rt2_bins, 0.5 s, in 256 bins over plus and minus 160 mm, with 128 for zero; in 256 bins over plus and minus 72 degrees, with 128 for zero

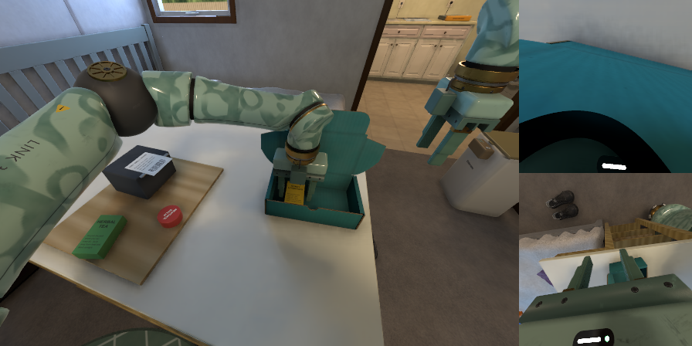R 630 -251 158, -1 0 -100, -100 -2 1, 50. L 578 -1 20, 0 0 -100, 3 -100 0, 58. Base. Head 14 42. Camera 241 -2 390, 71 20 -67, 25 -97 -2

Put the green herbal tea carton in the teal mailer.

0 128 128 128 128 128 128 139 122 134 168 128 128 131 120 128 128 128 128 128
